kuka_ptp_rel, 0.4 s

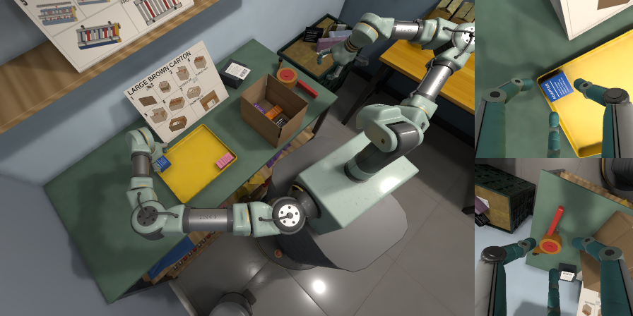R joints 141 67 -124 123 -112 95 114, 441 -342 1050, 35 0 -94, 0 100 0, 65, tips 0 -40 147, 35 20 147, -35 20 146. L joints 104 64 -108 85 -116 87 -82, 552 480 914, 23 5 -97, 20 -98 0, 72, tips 0 44 147, 38 -22 147, -38 -22 147. Torso joints 307. Base. Camera 9 359 1782, 36 -18 -91, -54 -84 -5

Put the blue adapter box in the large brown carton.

L: PTP_REL {A1 -5.35, A2 0.21, A3 0.45, A4 0.35, A5 -0.22, A6 -5.55, A7 3.71}
L: GRIP(72.0)
